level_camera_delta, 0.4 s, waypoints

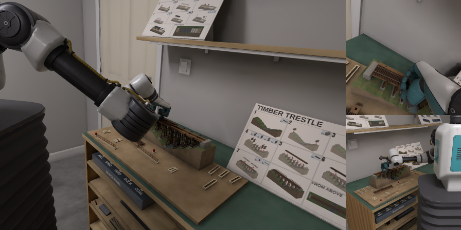R -33 342 918, 2 99 12, 79 -9 61, 0, tips 18 39 106, 19 51 108, 7 45 63, -10 43 56, -22 41 51. Base. Camera 462, 3 32 95, 100 -9 0

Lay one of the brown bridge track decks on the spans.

R501491500500500500505t500493501i499510500m500498504r500496503l500499503 B500500500
